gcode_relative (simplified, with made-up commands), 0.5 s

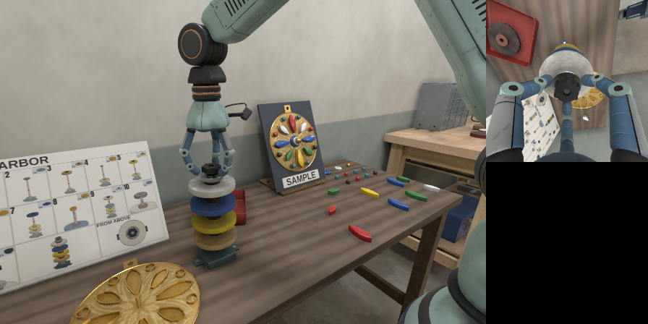R 417 237 250, -1 0 -100, -79 62 0, 52, tips 0 -34 147, 29 17 147, -29 17 146. Base. Camera -69 425 440, 82 -46 -33, -49 -87 -1

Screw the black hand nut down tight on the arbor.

G91 G1 X0.0 Y0.0 Z0.0 A0.0 B0.1 C19.1 S19.7
M100 (thumb) 0.0 10.6 -0.6
M100 (index) -8.7 -5.2 0.1
M100 (middle) 7.8 -4.2 0.4
